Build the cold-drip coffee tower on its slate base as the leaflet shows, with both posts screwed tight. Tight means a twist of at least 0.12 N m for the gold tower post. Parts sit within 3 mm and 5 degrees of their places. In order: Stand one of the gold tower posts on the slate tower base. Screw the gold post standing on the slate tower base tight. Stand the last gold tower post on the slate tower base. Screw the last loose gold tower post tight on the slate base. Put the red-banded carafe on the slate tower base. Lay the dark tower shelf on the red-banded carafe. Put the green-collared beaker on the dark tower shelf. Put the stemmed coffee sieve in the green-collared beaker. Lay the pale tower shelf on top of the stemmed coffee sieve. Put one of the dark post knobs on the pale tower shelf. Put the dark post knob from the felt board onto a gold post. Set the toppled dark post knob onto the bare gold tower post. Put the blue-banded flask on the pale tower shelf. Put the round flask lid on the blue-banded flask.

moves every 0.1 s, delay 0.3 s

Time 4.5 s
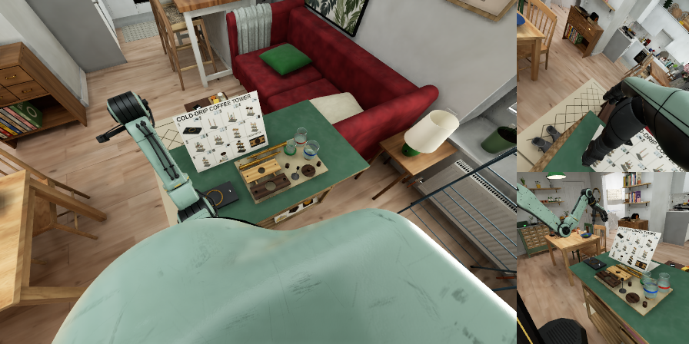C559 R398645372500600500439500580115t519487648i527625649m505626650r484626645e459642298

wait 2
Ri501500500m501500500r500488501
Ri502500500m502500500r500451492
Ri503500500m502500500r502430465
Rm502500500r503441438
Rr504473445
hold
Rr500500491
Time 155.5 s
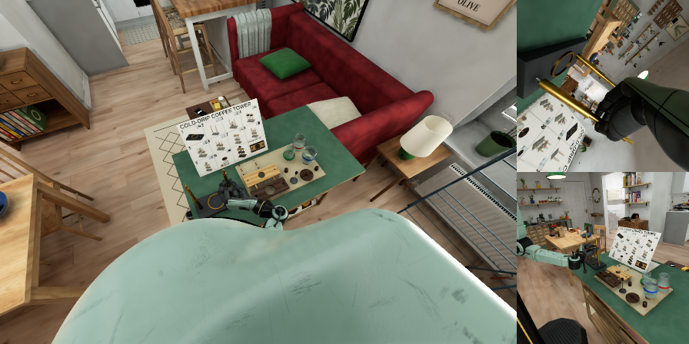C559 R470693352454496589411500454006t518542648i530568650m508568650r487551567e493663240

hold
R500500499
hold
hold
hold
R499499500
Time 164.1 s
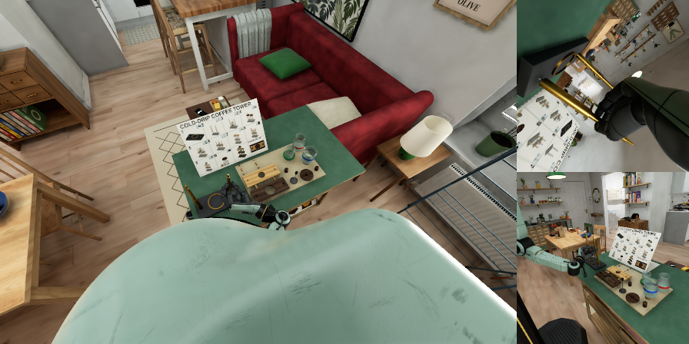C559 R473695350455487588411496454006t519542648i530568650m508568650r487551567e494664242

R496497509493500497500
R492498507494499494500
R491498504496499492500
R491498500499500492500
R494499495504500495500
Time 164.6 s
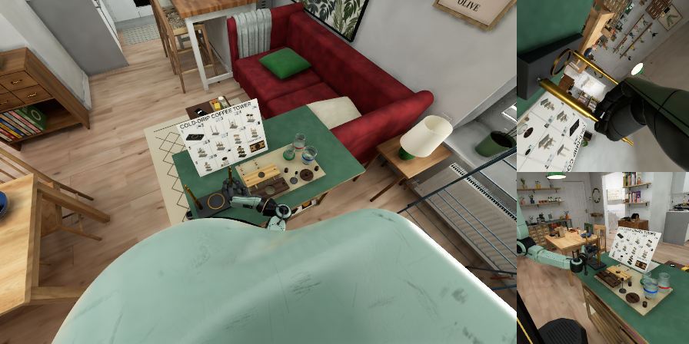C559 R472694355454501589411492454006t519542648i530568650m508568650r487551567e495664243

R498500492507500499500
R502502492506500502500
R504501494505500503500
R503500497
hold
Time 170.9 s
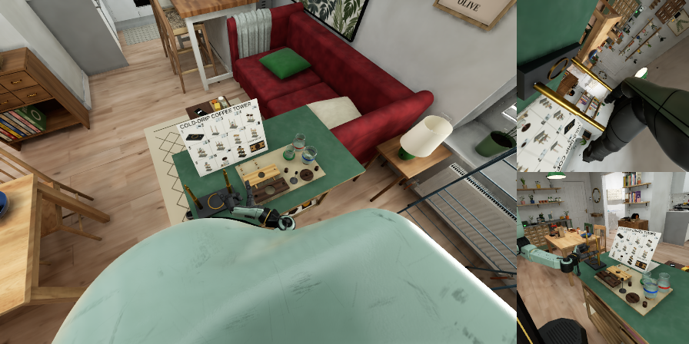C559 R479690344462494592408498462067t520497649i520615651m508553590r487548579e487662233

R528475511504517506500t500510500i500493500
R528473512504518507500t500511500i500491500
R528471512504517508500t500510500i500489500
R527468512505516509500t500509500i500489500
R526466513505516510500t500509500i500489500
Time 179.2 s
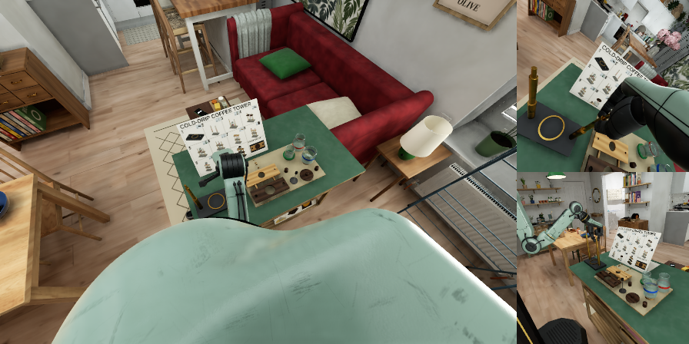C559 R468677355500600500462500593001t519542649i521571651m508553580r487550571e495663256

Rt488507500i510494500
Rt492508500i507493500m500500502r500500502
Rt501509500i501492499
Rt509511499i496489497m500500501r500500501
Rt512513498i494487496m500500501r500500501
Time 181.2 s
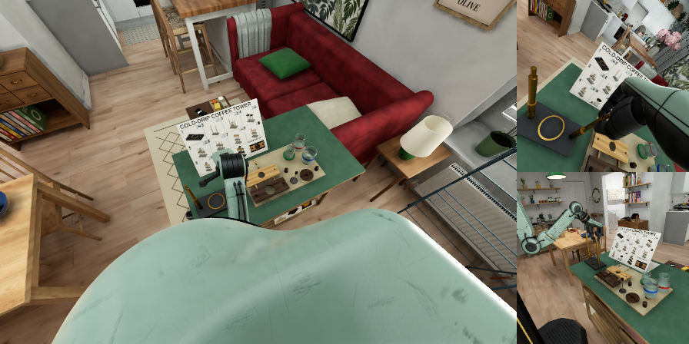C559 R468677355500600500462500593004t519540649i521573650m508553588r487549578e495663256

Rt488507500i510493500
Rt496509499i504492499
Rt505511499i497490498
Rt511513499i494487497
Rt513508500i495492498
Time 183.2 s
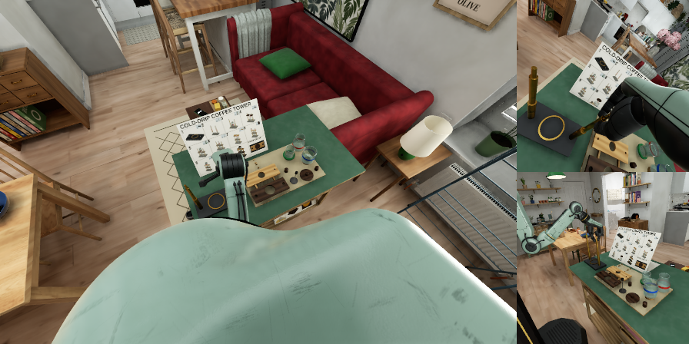C559 R468677355500600500462500593005t520539649i521574651m508553588r487550578e495663256

Rt493508500i507493500
Rt502510500i500491499
Rt509512499i495488497
Rt512513498i494487496
Rt512508499i496494498
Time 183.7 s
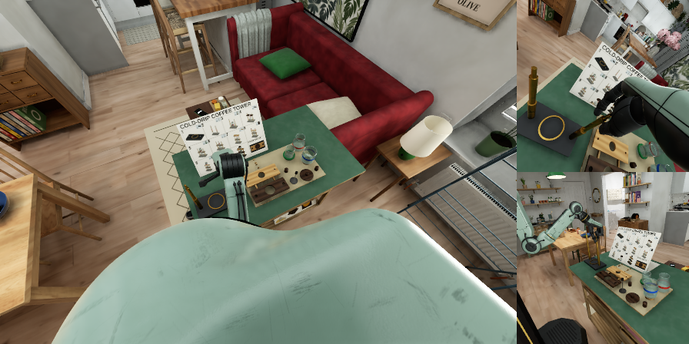C559 R468677355500600500462500593000t506545649i535568651m508553588r487550578e495663256

hold
Rt512508498i496494497
Rt512509497
Rt513510496i496492496
Rt512512496i496491496
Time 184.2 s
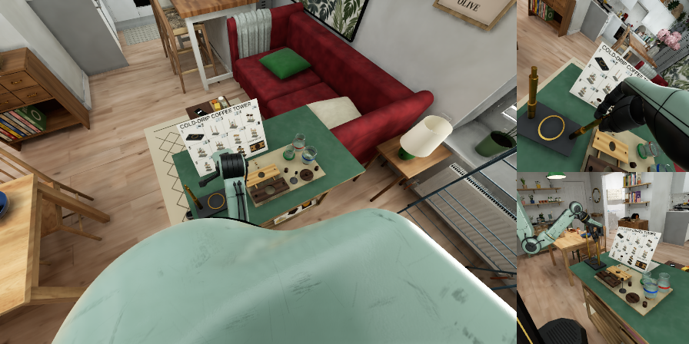C559 R468677355500600500462500593000t509546650i530564651m508553588r487550578e495663256

Rt512513496
hold
Rt509515495i500488496
Rt503499499i498503500
Rt502496499i498506500
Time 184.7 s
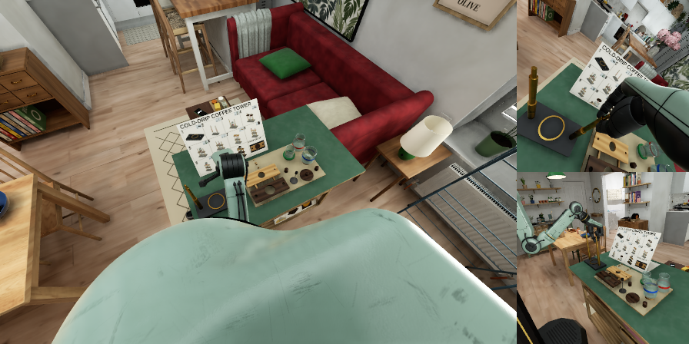C559 R468677355500600500462500593000t517542650i523569651m508553588r487550578e495663256

Rt501496500i500506500
Rt495498500i504503500
Rt490502500i510498500
Rt487506500i512494500
Rt491508500i509492500
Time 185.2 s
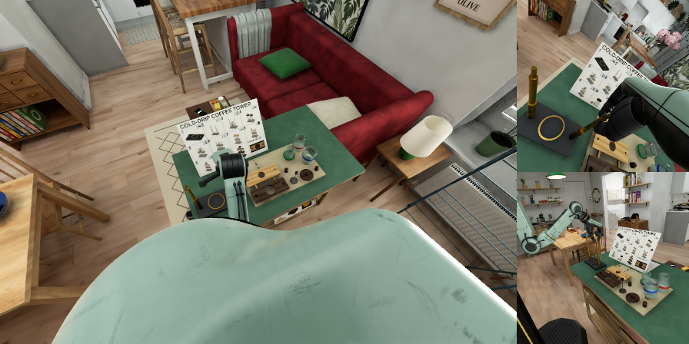C559 R468677355500600500462500593006t519539649i521574651m508553588r487550578e495663256

Rt498509500i502492499
Rt506511499i496489497
Rt511512498i494487496
Rt513508499i496493498
hold
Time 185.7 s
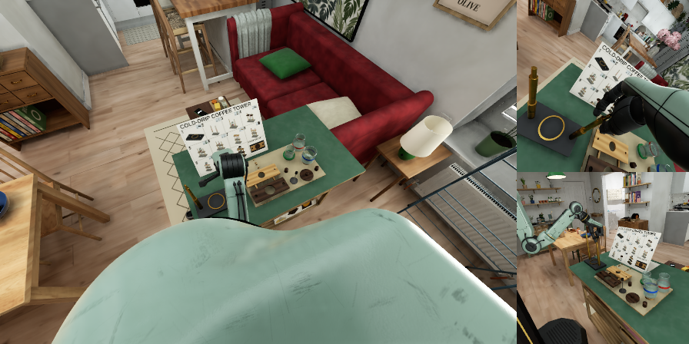C559 R468677355500600500462500593000t506545649i534567651m508553588r487550578e495663256

Rt512508498i497494497
Rt512509498i496493497
Rt512510497
Rt512512496i496492496
Rt512513496i496491496
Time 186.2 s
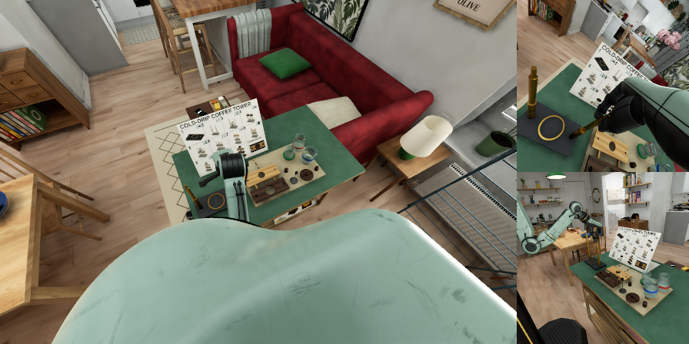C559 R468677355500600500462500593000t510546650i530564650m508553588r487550578e495663256

Rt512514495i497490496
hold
Rt504500499i498502500
Rt502497499i498505500
Rt501496500i499506500
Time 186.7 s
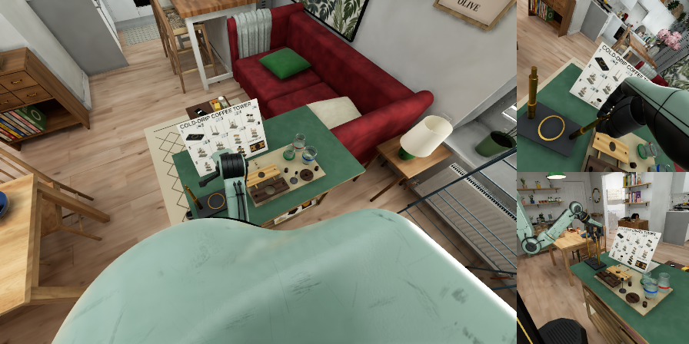C559 R468677355500600500462500593000t517542650i522569651m508553588r487550578e495663256

Rt497497500i502504500
R500501500t492500500i508500500
Rt488505500i512496500
Rt488508500i511493500
Rt495508500i505493500
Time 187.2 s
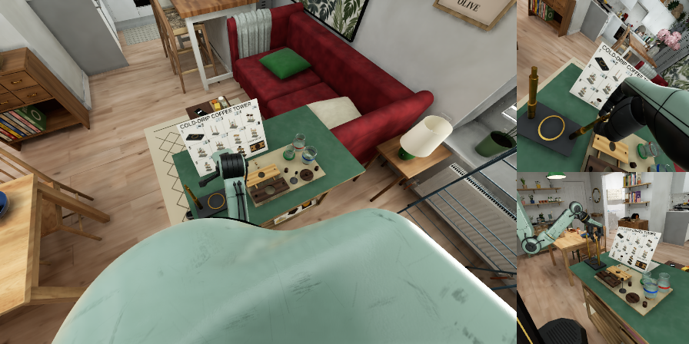C559 R468677355500600500462500593007t518538649i522575651m508553588r487550578e495663256

Rt503510499i498490498
Rt510512498i494487496
Rt511512498i494488496
Rt512507499i497494498
Rt512507499i497494498
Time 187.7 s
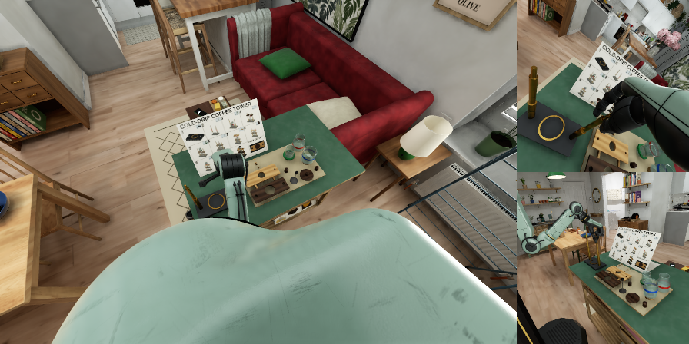C559 R468677355500600500462500593000t507547649i533566650m508553588r487550578e495663256

Rt513508498i497494497
Ri496493496
Rt513510497i496492496
Rt512512496i496491496
Rt512513495i497489496
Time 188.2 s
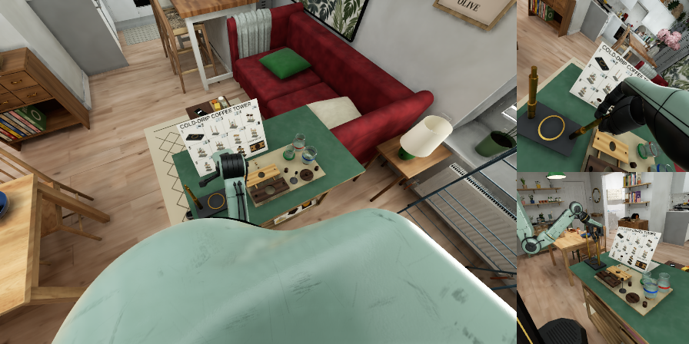C559 R468677355500600500462500593000t510545649i529566650m508553588r487550578e495663256

hold
hold
Rt504498500i499504500
Rt503495500i499506500
Rt501496500i500506500
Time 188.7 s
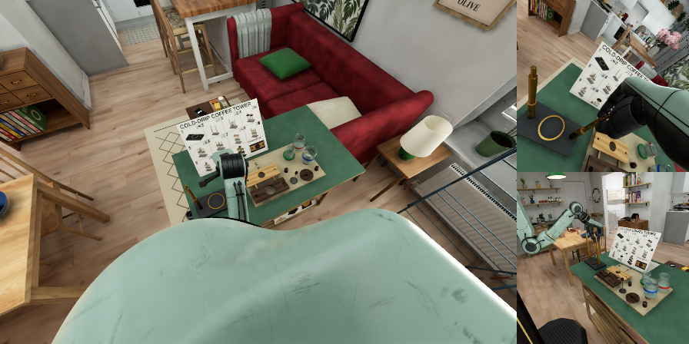C559 R468677355500600500462500593000t517542649i522569650m508553588r487550578e495663255

Rt494498500i505502500
Rt488503500i510498500
Rt487507500i512494500
Rt492508500i508493500
Rt500509499i501491499
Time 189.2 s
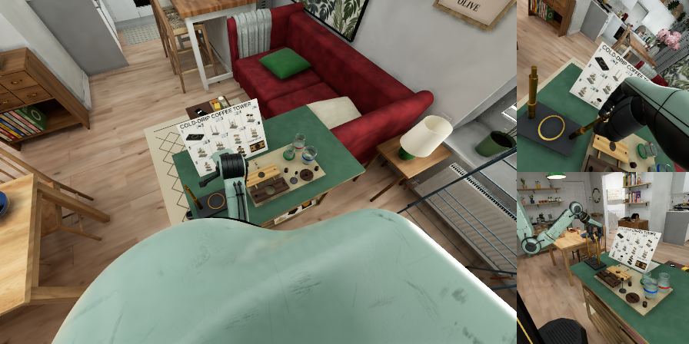C559 R468677355500600500462500593007t516538649i525575650m508553588r487550578e495663256

Rt508512499i495488498
Rt511513498i494487496
Rt512507499i496493498
Rt512507499
Rt512507498i497494497
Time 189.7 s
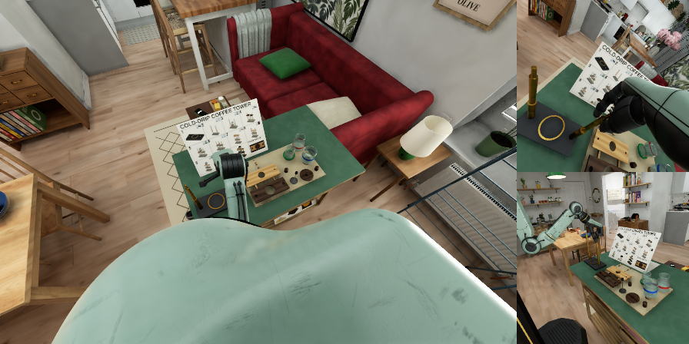C559 R468677355500600500462500593000t508548649i531563650m508553588r487550578e495663256

Rt512509498i496493497
Rt513510497i496492496
Rt513511496i496491496
Rt513513496i497490496
Ri498489496
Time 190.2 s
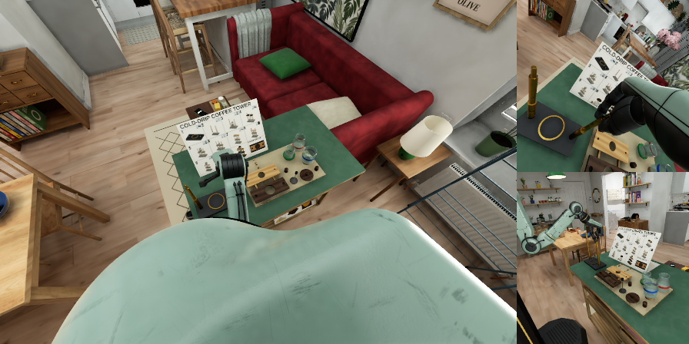C559 R468677355500600500462500593000t511545649i528566651m508553588r487550578e495663256

Rt510515495
Rt504499499i498503500
Rt503496500i498505500
Rt502496500i499506500
Rt497497500i503503500
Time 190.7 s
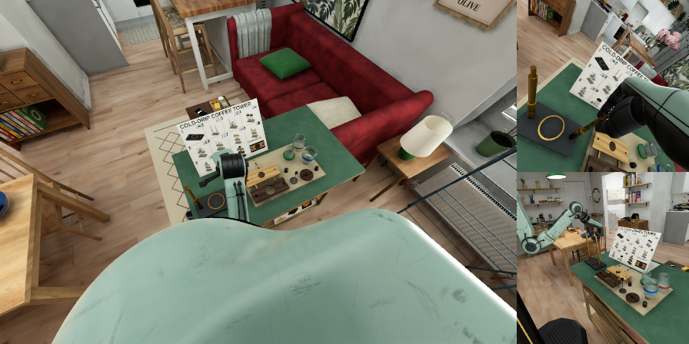C559 R468677355500600500462500593000t518542649i522569651m508553588r487550578e495663255

Rt490501500i508500500
Rt487505500i512495500
Rt488508500i510493500
Rt496509499i504492499
Rt505511499i497490498
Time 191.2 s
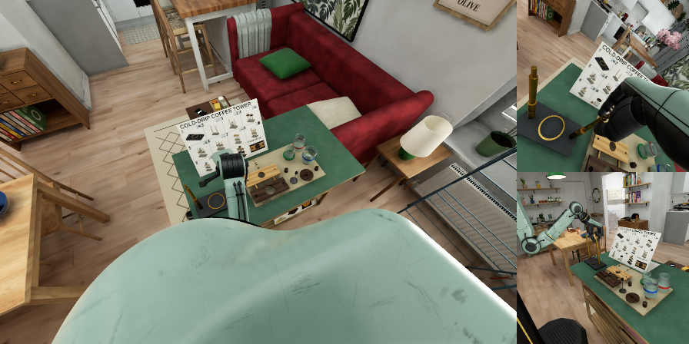C559 R468677355500600500462500593006t513539649i527574651m508553588r487550578e495663256

Rt511512498i494487496
Rt513508500i495492498
Rt512507499i497494498
Rt511506499i497494498
Rt512508498i497493497
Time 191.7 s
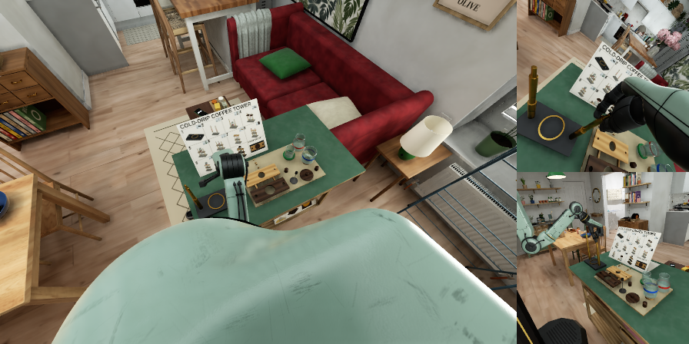C559 R468677355500600500462500593000t508548649i531563650m508553588r487550578e495663256

Rt512509497i496493496
Rt513511497
Rt513512496i497490496
Ri497489496
Rt511514495
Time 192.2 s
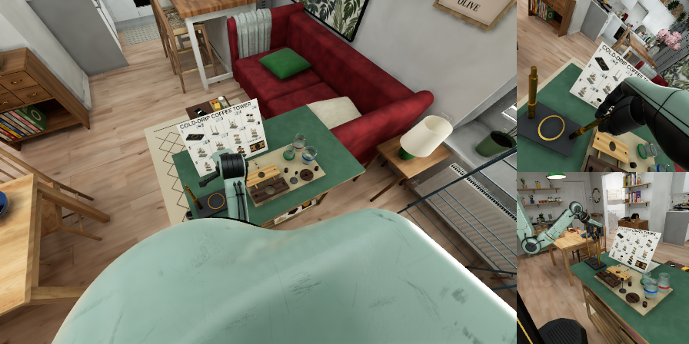C559 R468677355500600500462500593000t511545649i527567651m508553588r487550578e495663256

Rt505499500i498502500
Rt503497499i499504500
Rt502496500i499506500
Rt499497500i501504500
Rt493499500i506501500
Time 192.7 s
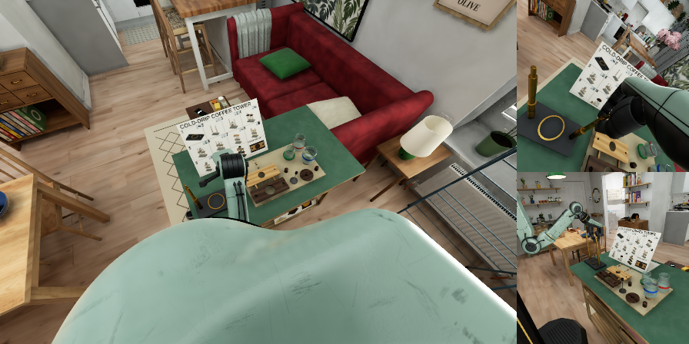C559 R468677355500600500462500593001t518541650i521570651m508553588r487550578e495663255

Rt488504500i511496500
Rt488507500i512493500
Rt493508500i507493500
Rt502510499i500491498
Rt509512499i495488497
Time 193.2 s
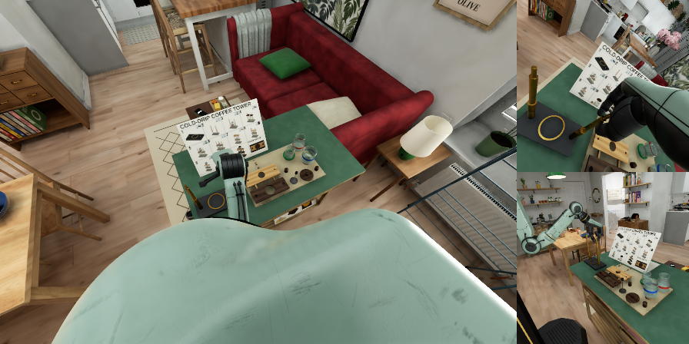C559 R468677355500600500462500593005t513539649i527574651m508553588r487550578e495663255

Rt512513498i494487496
Rt512507499i496494498
hold
Rt513508498i497494497
Ri496493497
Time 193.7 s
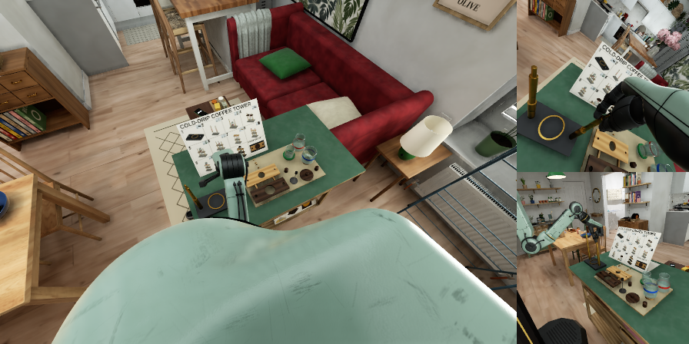C559 R468677355500600500462500593000t508548649i531563650m508553588r487550578e494663256

Rt513511496i496492496
Rt512512496i496491496
Rt512513495i497490496
hold
Rt509515495
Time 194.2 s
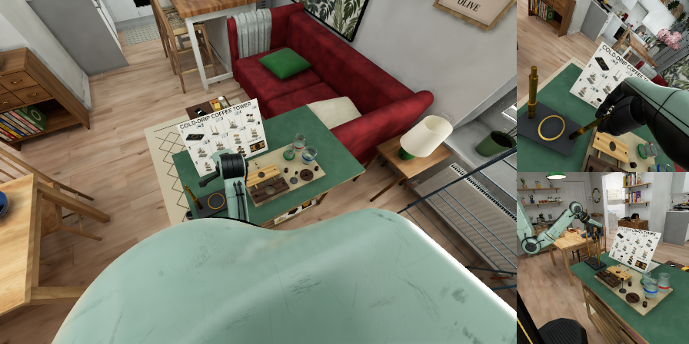C559 R468677355500600500462500593000t513543650i526567651m508553588r487550578e495663256

Rt503499500i498503500
Rt502496500i499506500
Rt500496500i499506500
Rt495498500i504503500
Rt489502500i509499500
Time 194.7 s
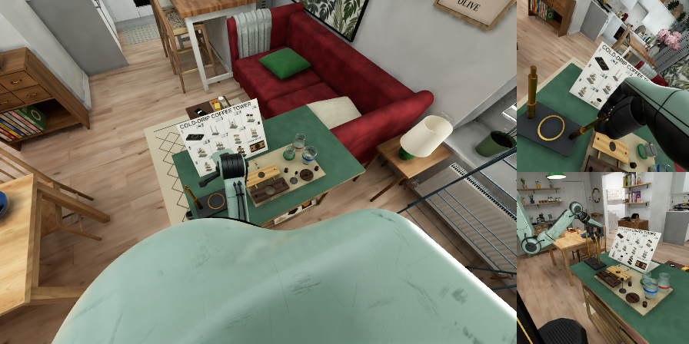C559 R468677355500600500462500593001t519541649i522569651m508553588r487550578e495663255

R500501500t487506500i512494500
Rt491508500i509493500
Rt499509499i503492499
Rt507511499i497489498
Rt511512498i494487496
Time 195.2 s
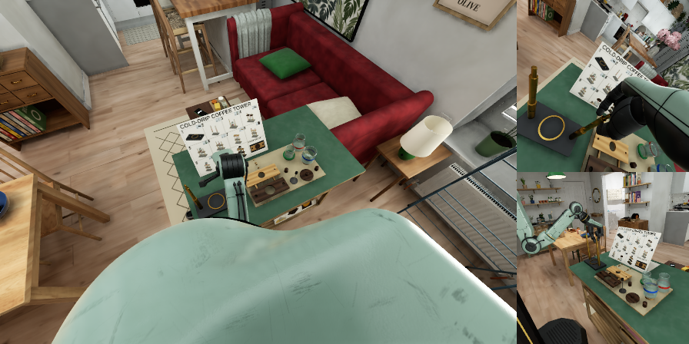C559 R468677355500600500462500593001t507541650i532571651m508553588r487550578e495663255

Rt512508499i495492498
Ri496494498
Rt512507498i497494497
Ri497493497
Rt512510497i496492496
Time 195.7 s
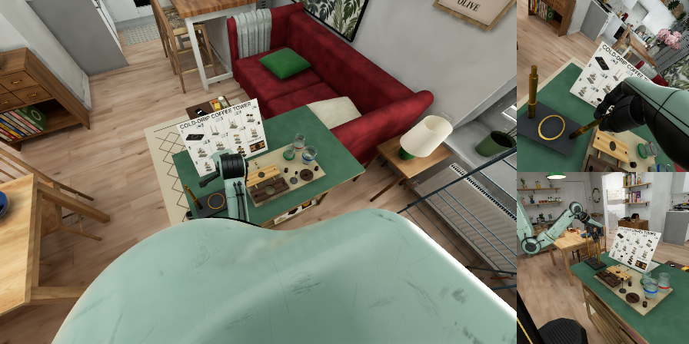C559 R468677355500600500462500593000t509548649i530564650m508553588r487550578e495663255

Rt512511496i496491496
Rt512513496i496490496
hold
Rt510515495
Rt504499500i499502500
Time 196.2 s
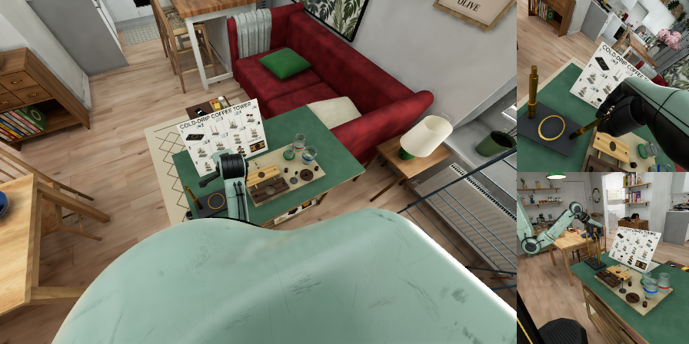C559 R468677355500600500462500593000t514543649i525568651m508553587r487550578e495663255

Rt503497500i499505500
Rt502496500i499506500
Rt498497500i502504500
Rt491500500i507500500
Rt487504500i511495500
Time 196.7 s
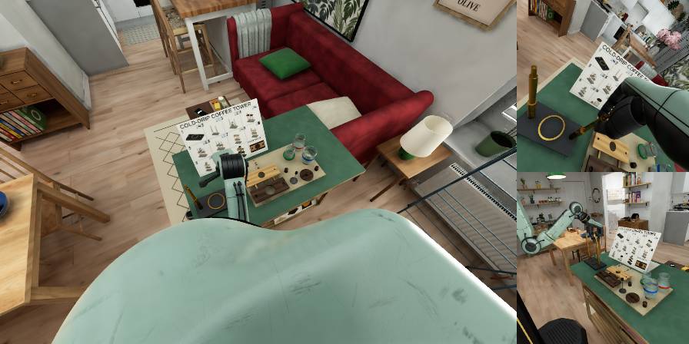C559 R468677355500600500462500593003t520540650i521572651m508553588r487550578e495663255

Rt488507500i511493500
Rt495508499i506493499
Rt504511499i499491498
Rt510513498i494488496
Rt511512498i494488496
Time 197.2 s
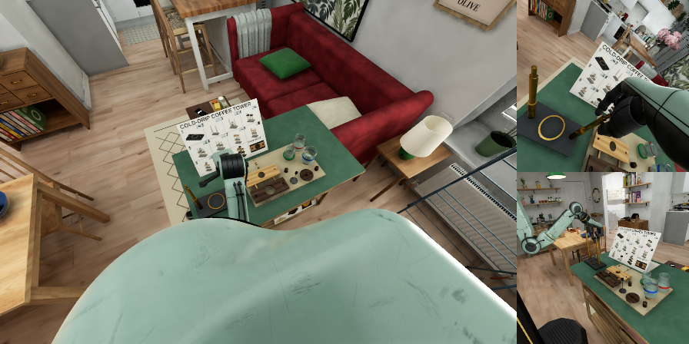C559 R468677355500600500462500593000t506543650i534569651m508553588r487550578e495663255

Rt512507499i497494498
Ri497494498
Rt512508498i496493497
Rt513509497
Ri496492496
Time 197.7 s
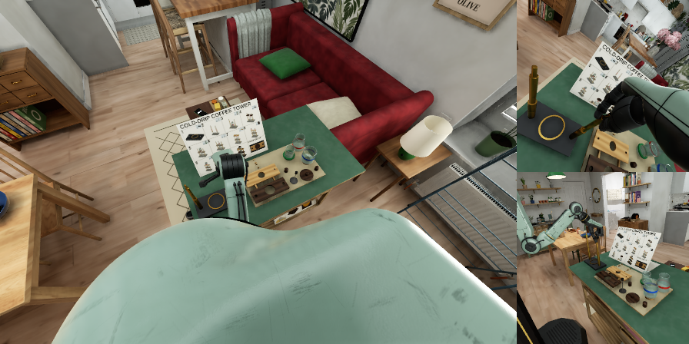C559 R468677355500600500462500593000t509547649i530564650m508553588r487550578e495663255

Rt512512496i496491496
Rt512513496i497490496
hold
Rt509515495
Rt503498499i499504500
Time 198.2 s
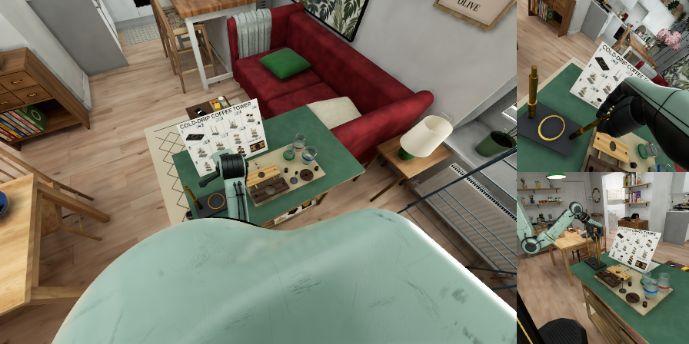C559 R468677355500600500462500593000t515543650i524568650m508553587r487550578e495663255

Rt502495499i498506500
Rt500496500i500505500
Rt494498500i505502500
Rt488503500i510498500
Rt487507500i512494500
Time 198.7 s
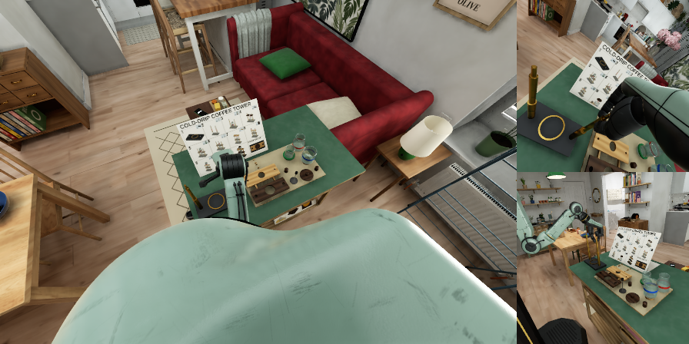C559 R468677355500600500462500593005t520539649i521573650m508553588r487550578e495663255

Rt492508500i508493500
Rt500509500i501491499
Rt508511499i495489497
Rt511513498i494487496
Rt512508499i496493498
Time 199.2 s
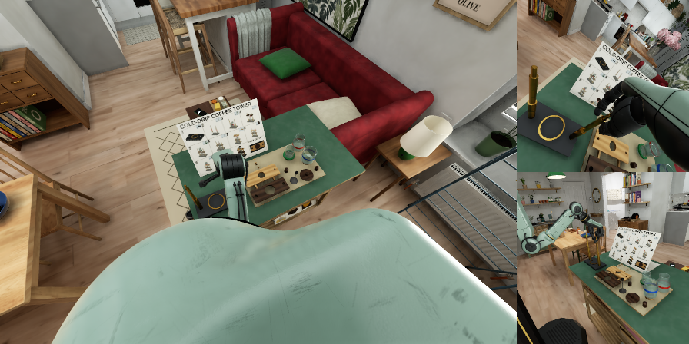C559 R468677355500600500462500593000t506545649i534568651m508553588r487550578e495663255

Rt512507499i497494498
Rt512508498i497494497
Rt513509498i497493497
Rt512510497i496492497
Rt512511496i496491496
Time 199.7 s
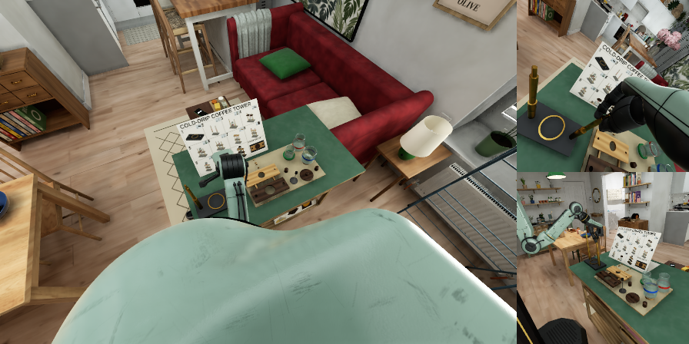C559 R468677355500600500462500593000t509547649i530564650m508553588r487550578e495663255

Rt512513496i496490496
Rt511514495
hold
Rt504499499i499503500
Rt502496500i499505500
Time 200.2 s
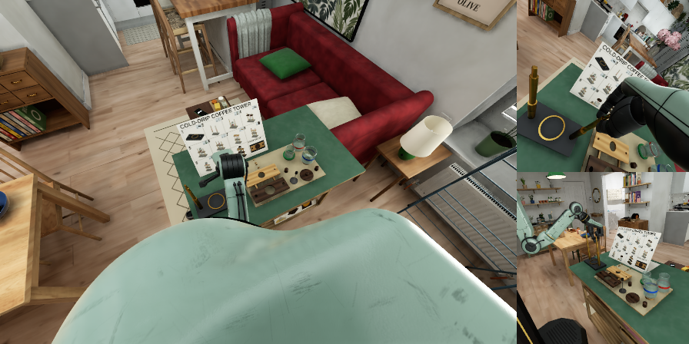C559 R468677355500600500462500593000t516542650i523568651m508553587r487550578e495663255

Rt501496500i499506500
Rt496498500i503503500
Rt490501500i508499500
Rt487505500i512495500
Rt489507500i511493500
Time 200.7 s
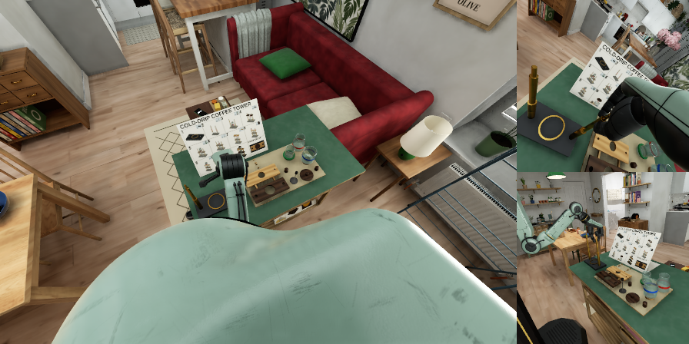C559 R468677355500600500462500593006t520538649i521574651m508553588r487550578e495663255

Rt496509499i504493499
Rt505511499i497490498
Rt511513498i494487496
Rt513508500i495492498
Rt512507499
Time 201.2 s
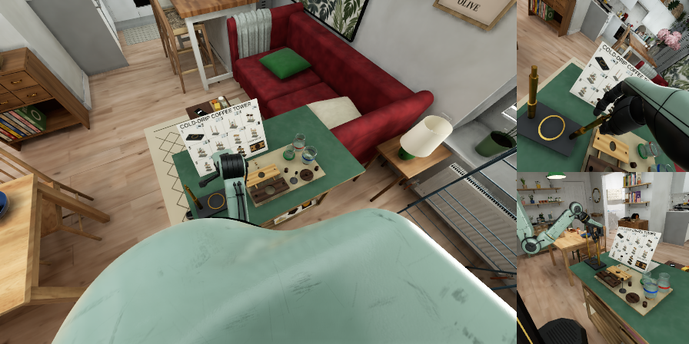C559 R468677355500600500462500593000t506546649i534567650m508553588r487550578e495663255

Rt512507499
Rt512508498i497493497
Rt512510497i496492496
Rt513511496i496491496
Ri496490496
